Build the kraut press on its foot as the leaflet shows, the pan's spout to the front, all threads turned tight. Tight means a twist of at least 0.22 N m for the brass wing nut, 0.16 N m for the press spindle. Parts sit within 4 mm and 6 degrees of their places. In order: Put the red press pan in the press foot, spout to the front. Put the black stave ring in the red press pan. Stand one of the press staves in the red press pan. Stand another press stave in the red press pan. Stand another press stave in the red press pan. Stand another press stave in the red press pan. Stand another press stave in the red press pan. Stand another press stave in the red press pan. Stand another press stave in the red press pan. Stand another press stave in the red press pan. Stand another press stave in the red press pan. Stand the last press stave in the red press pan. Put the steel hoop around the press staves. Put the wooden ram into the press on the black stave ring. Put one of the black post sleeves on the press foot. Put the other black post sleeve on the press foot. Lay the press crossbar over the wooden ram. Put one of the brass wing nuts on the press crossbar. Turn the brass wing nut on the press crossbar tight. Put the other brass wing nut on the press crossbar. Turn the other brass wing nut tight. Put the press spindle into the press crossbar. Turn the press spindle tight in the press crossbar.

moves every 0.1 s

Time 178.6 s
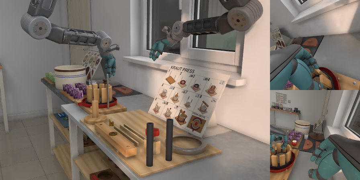C513 R525540612455589506471480593020t515529624i523564625m506564626r490540566e603490512 L468566621499600501481501402034t515478625i523429626m507429626r490460566e398500536

L546519478499508500500
L542523472499508500500
L539524469500508500500
L537524467500508500500
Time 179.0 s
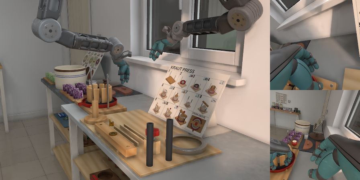C513 R525540612455589506471480593020t515529624i523564625m506564626r490540566e603490512 L486575611499600500470500405034t515478625i523429626m507429626r490460566e409504534

L536524465500508500500
L535524464500508499500
L534524463500507499500e519503491
L533523462500507500500
